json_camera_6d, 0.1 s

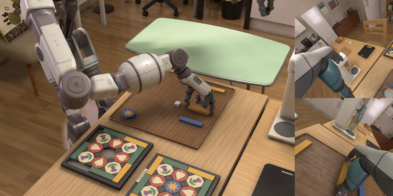R 229 39 1805, 1 80 60, 86 29 -41, 65, tips 21 0 154, 22 117 155, 9 54 85. L 379 -346 1531, 1 80 59, -65 -45 62, 119, tips 22 14 152, 30 -130 154, 6 -130 154. Camera 1135, -1 -80 -59
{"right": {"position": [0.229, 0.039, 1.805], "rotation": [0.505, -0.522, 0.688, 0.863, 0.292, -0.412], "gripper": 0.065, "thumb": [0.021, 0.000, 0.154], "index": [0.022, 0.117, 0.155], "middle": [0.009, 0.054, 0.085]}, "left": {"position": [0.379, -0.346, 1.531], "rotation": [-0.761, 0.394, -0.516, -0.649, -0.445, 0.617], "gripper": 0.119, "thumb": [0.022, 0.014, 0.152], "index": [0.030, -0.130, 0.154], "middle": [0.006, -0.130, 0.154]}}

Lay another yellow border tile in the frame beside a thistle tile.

{"right": {"position": [0.220, 0.029, 1.790], "rotation": [0.505, -0.521, 0.688, 0.863, 0.291, -0.413], "gripper": 0.051, "thumb": [0.021, 0.009, 0.155], "index": [0.022, 0.109, 0.156], "middle": [0.009, 0.054, 0.083]}, "left": {"position": [0.379, -0.346, 1.531], "rotation": [-0.761, 0.393, -0.516, -0.649, -0.446, 0.617], "gripper": 0.119, "thumb": [0.022, 0.014, 0.152], "index": [0.030, -0.130, 0.154], "middle": [0.006, -0.130, 0.154]}}
